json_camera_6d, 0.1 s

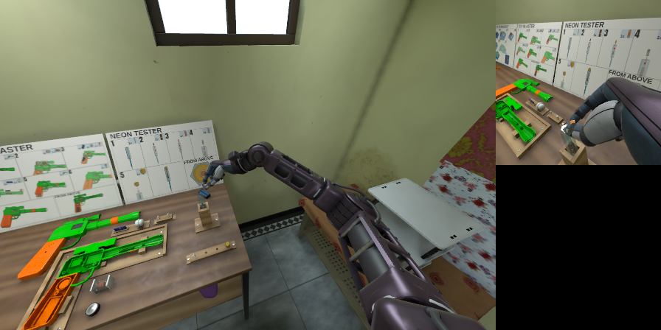R -130 62 519, -58 81 5, -61 -47 63, 0, tips 14 32 104, 14 47 106, 6 37 58, -8 35 51, -18 34 46. Base. Camera 561, 0 -80 -61
{"arm": {"position": [-0.130, 0.062, 0.519], "rotation": [-0.539, -0.335, -0.772, -0.612, -0.474, 0.633], "gripper": 0.000, "thumb": [0.014, 0.032, 0.104], "index": [0.014, 0.047, 0.106], "middle": [0.006, 0.037, 0.058], "ring": [-0.008, 0.035, 0.051], "little": [-0.018, 0.034, 0.046]}, "base": [0.000, 0.000, 0.000]}

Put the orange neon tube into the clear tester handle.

{"arm": {"position": [-0.131, 0.057, 0.528], "rotation": [-0.542, -0.333, -0.771, -0.607, -0.479, 0.634], "gripper": 0.000, "thumb": [0.014, 0.037, 0.103], "index": [0.014, 0.043, 0.104], "middle": [0.006, 0.037, 0.058], "ring": [-0.008, 0.035, 0.051], "little": [-0.018, 0.034, 0.046]}, "base": [0.000, 0.000, 0.000]}
